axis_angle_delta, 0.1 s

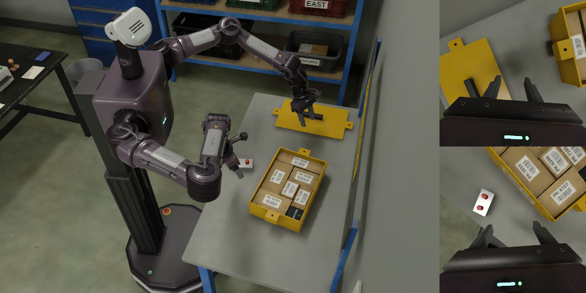R 381 -31 152, 25 15 -96, 53 -85 0, 86. L 667 295 115, 29 -21 -93, -64 -77 -3, 50. Base. Camera 540 -978 1305, -15 67 -73, 99 14 -7

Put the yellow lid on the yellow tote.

right position: 0.0 0.0 0.0
left position: 1.1 5.9 -0.2; rotation: -0.09 -0.18 0.98 12.2
base: 0.0 0.0 0.0
